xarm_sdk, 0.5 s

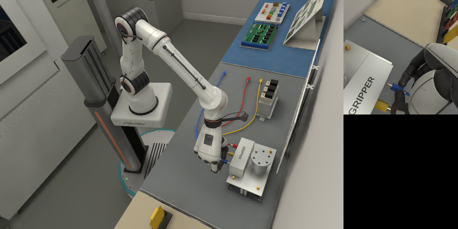R 512 -335 81, 23 15 -96, -32 -92 -22, 0, tips 25 51 155, 26 80 157, 9 64 90, -14 61 80, -31 59 73. Base. Camera 544 -840 977, -25 62 -74, 97 19 -16
arm.set_servo_cartesian([511.6, -335.3, 81.5, -167.3, -9.3, -21.5])
arm.set_gripper_position(0)
arm.move_thumb(24.5, 50.7, 154.8)
arm.move_index(25.8, 79.7, 156.9)
arm.move_middle(9.5, 64.0, 90.1)
arm.move_ring(-14.1, 60.9, 80.4)
arm.move_little(-31.2, 59.1, 73.2)
base.move(0.0, 0.0, 0.0)

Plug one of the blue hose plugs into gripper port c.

arm.set_servo_cartesian([519.6, -337.9, 81.1, -167.2, -9.5, -21.5])
arm.set_gripper_position(4)
arm.move_thumb(25.6, 62.7, 148.8)
arm.move_index(27.8, 68.8, 150.9)
arm.move_middle(9.5, 64.1, 90.1)
arm.move_ring(-14.2, 61.2, 79.9)
arm.move_little(-30.7, 59.1, 73.3)
